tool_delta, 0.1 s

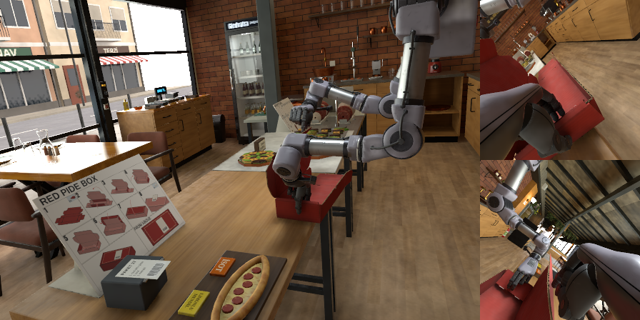R 215 286 1349, -31 79 -53, -39 -62 -68, 0, tips 21 44 80, 20 48 124, 5 43 74, -11 40 66, -27 37 59. L 156 495 1090, -8 99 7, -49 2 -87, 35, tips 15 -22 124, 23 -72 125, 5 -72 125, -11 -41 66, -27 -38 59. Base. Camera 1339, -3 27 96, 99 11 0

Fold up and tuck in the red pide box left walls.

R500500500t500500500i500500500m500500500r500500500l500500500 L501503502500502500483t500493499i500505499m500504499r500500498l500500498 B500500500
